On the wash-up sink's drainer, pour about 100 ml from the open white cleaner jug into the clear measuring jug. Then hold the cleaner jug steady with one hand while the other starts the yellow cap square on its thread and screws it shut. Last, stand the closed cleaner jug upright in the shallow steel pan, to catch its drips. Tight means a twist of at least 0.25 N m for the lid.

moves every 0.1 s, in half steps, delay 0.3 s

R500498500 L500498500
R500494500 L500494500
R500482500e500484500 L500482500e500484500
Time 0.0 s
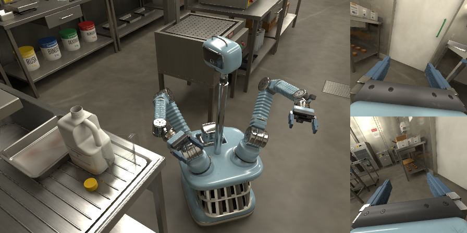C539 R510717444571507430429509430094e470723564 L636710474470507405405490529094e635733602

R500464498e500466500 L500464498e500466500
R500450498e500454500 L500450498e500452498
R500444500e502452500 L500444500e498450498
R500446500e502452500 L500446500e498452498
R500450500e502454500 L500450500e500454500
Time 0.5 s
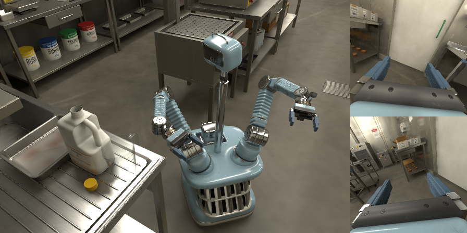C539 R510713444571507430429508430094e470720564 L636706474470507405405490529094e634730602

R500454500e500456500 L500454500e500456500
R500456500e500456500 L500456500e500456500
R500454498e500456500 L500456500e500456500
R500460498e498458500 L500462498e502460502
R500474500e494468501 L500474498e505470503
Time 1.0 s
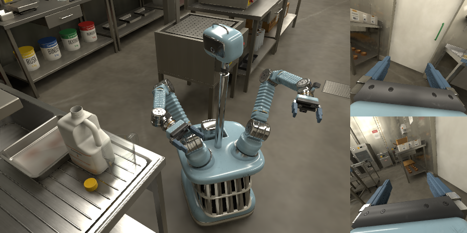C539 R510699444571507430429508430094e471708564 L636692474470507405405490529094e634717602

Re496484503
R500498500
L500498500
hold
hold
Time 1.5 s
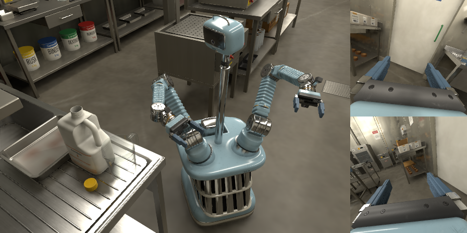C539 R510693444571507430429509430094e470699564 L636686474470507405405490529094e635709602

R488498498496500515460
R475498496492502529460
R463498495489504546460
R453498495486504557460
R447498498483504563500
R443500500481502563500
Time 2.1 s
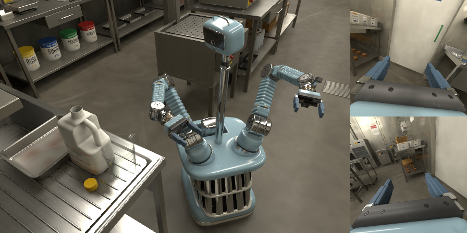C539 R508693443570512429429500430079e472698564 L636686474470507405405490529094e635709602

R440500505481502563500
R440500505483502563500
R439498509483502563500
R437498511483500563500
R435498512483500563500
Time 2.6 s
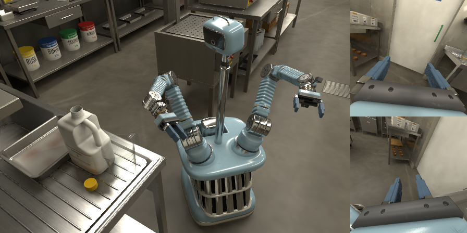C539 R494693443555535424440453435039e478694563 L636686474470507405405490529094e635709602

R433496512485500563500e504510514
R433494514485500563500
R433492512487500563500
R431488510487500565500
R432484508489500564500
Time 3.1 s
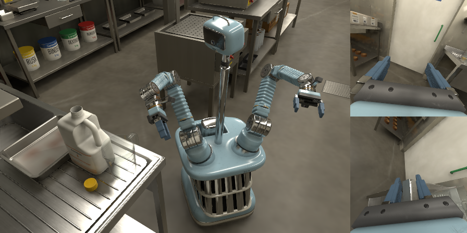C539 R479694446533547418472422444039e481695566 L636686474470507405405490529094e635709602

R432482506490500566500
R434478502490502566500
R435474498492502566500
R436470493492504566500
R439466487493504564500
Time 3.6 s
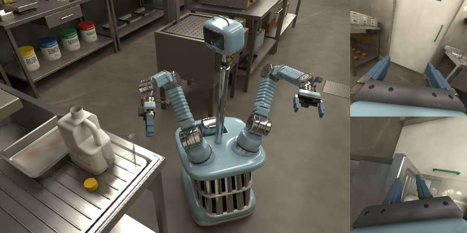C539 R460691449503548412526415455039e481697569 L636686474470507405405490529094e635709602

R441462483493506564500e499492492
R440456479494506566500e500488488
R444452474494506566500e506484485
R445448470492506566500
R448446465491508564500
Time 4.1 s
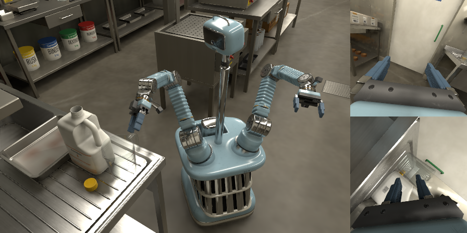C539 R444683447476536410569440458039e482696568 L636686474470507405405490529094e635709602

R449444457493508562500
R452446451494508557500
R460464451496504539500
R471482458497502519500
R484494474
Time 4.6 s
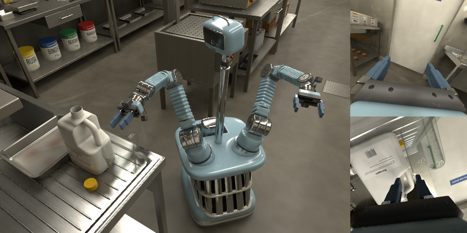C539 R431671441458513410588480456039e483690561 L636686474470507405405491529094e635709602

hold
hold
hold
hold
hold
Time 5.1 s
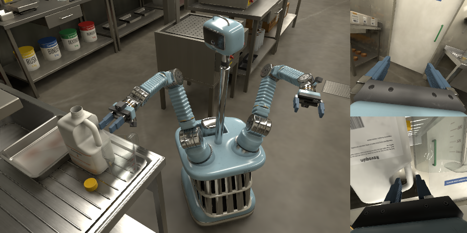C539 R424665431454501411589500454039e484685553 L636686474470507405405490529094e635709602

hold
hold
R500496498
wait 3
R496498488498506500500
R490498475500510500500
R484500462500512500500
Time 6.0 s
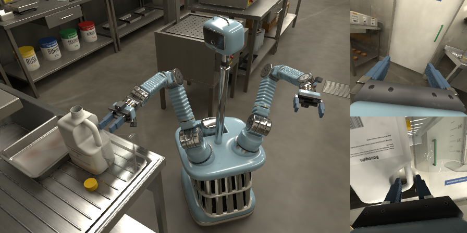C539 R424665431454501411589500454039e484685552 L636686474470507405405490529094e635709602

R478500459500510500500
R475500457
R478500461
R481498468
R485498478
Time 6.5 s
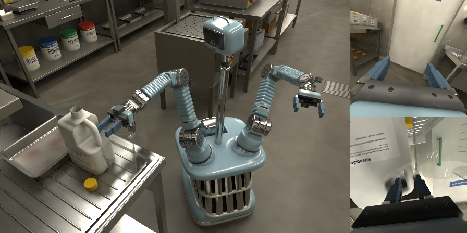C539 R420665425448501415585500448039e492678542 L636686474470507405405490529094e635709602

R490496487
hold
hold
R500498502
hold
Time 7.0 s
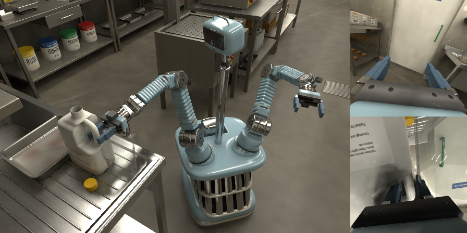C539 R416666417447501415585500447039e489676534 L636686474470507405405490529094e635709602

hold
R500498500500500500461
hold
hold
hold
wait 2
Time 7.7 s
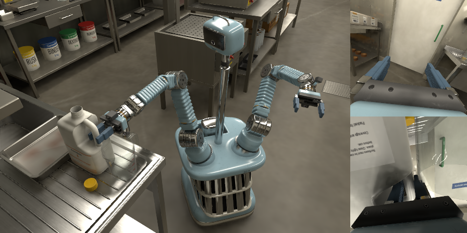C539 R416666417447501415585500447024e489676534 L636686474470507405405490529094e635709602

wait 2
R491486507501500504500
R480472515503500508500
R467454523508500515500
R462442528509500517500
R465440525499500506500
R473440522488500490500
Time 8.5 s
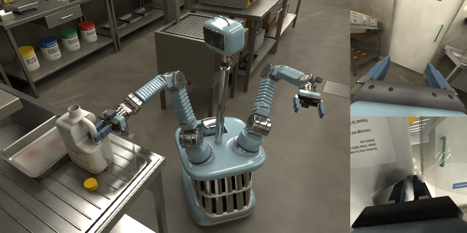C539 R413664418447502415585501447026e486677535 L636686474470507405405490529094e635709602

R482448517483500480500
R486456514480500475500
R488466512480502473500
R488462512480502475500
R490450512483500478500
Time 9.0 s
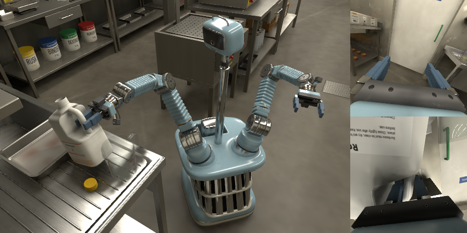C539 R405653423448503415584489448032e474682537 L636686474470507405405491529094e635709602

R493438509485500484500
R499436506491500493500
R503444504
R503462504
hold
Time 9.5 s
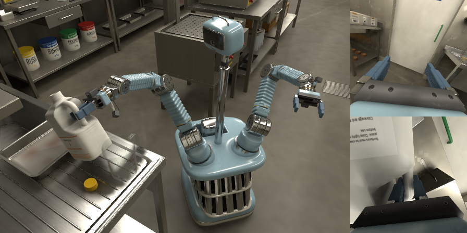C539 R402646425448503415578462451026e472682534 L636686474470507405405491529094e635709602

hold
hold
R516470512501498504500 L502498502500500500470
R530448524 L498498502
R550422535499494504500 L473496498500504500500
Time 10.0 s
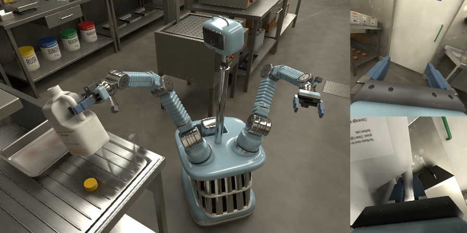C539 R402640426448502415578460451025e471682531 L636686474470507405405491529094e635709602

R559412540496492501500 L442494490502508498500
R568406538495488497500 L402494482503514495500
R575408531495488495500 L377498476503516495500
R586414522493484493500 L366504469503518495500e510468470
R595420510490482487500 L366510467503518495500e516464461
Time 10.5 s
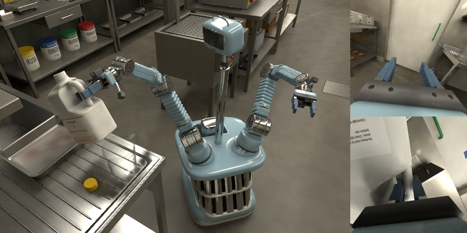C539 R410628431451502413579459455024e472681530 L630685473468508406405491531064e634708602

R603434497489478483500 L366516467504518497500e521460450
R608452482489474479500 L365520466502518498500
R607474470489474477500 L369522465502518498500
R606490462488474475500 L367524465502518498500
R602510454490474475500 L370526467502516498500
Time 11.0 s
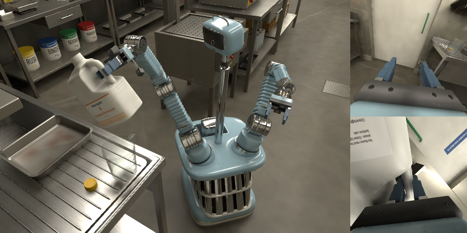C539 R434609435466503406578444471024e476678521 L593688464454513412411494545064e635699593

R600524453492474475500 L368530467500516498500
R598536451494476475500e487512534 L370528467500516498500
R596544451494478475500e489512532 L368530467498516500500
R590554454498480476500 L368528469498516500500
R585560459501484478500 L367528473498514500500
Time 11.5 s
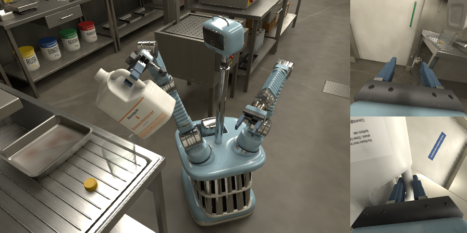C539 R457611426486500401567427490024e477678525 L563694455444516419417495556064e638685571

R572558469503488477500 L365524474498514500500
R555552478504490475500 L363522476496514501500
R515524490503494469500 L364518480496514501500
R482498499502496461500 L362516482496514501500
R464480503500500458500 L360512486496514501500
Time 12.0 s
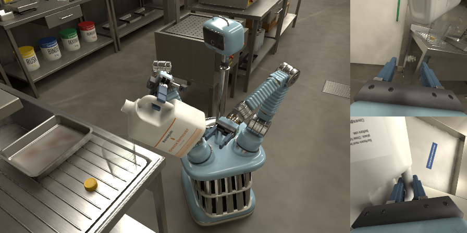C539 R480627413502500400551414501024e477679532 L525703446433516427426496567064e629674538

R472480502497500456500 L359508489494514501500
R480482503497502456500 L362502494492514503500
R482484505499502456500 L366496500492512503500
R486484504498502460500 L387492505494510503500
R490484503497500466500 L414490507494508503500
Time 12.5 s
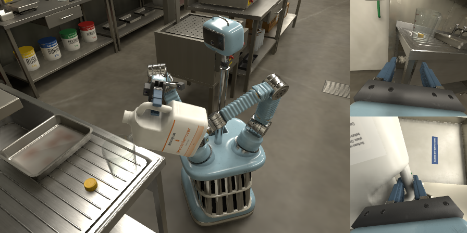C539 R477629411505502400526403500027e476679532 L493707442426515435434498575064e607675511

R499486504496500476500 L454490503
R501488504
L500494502
hold
R501488504499500492500
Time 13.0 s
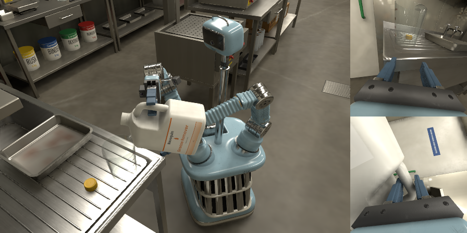C539 R473629411504500400500400500032e477679531 L467707442421511440440500580064e589680501

R503488506499500490500
L503494504
R503488504497500490500 L505492503
hold
hold
